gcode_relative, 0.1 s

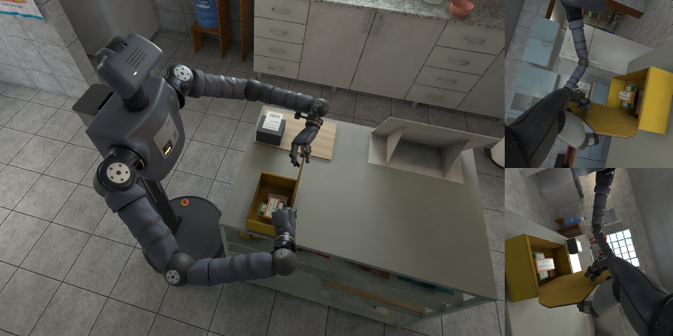R 592 -116 1069, 30 60 -75, -59 73 35, 45, tips 15 17 125, 24 77 126, 6 77 125, -10 40 66, -22 39 60. L 592 133 1068, 29 -60 -74, 60 72 -36, 46, tips 15 -16 124, 23 -77 125, 6 -78 125, -10 -40 66, -21 -39 60. Base. Camera 586 -565 2002, -15 54 -83, 96 28 1

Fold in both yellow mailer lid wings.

T1 G91 G1 X-2.1 Y0.8 Z-0.2 A0.1 B0.1 C-4.3 S46.0
T2 G91 G1 X-1.9 Y-0.6 Z-0.7 A0.2 B0.1 C4.3 S46.2
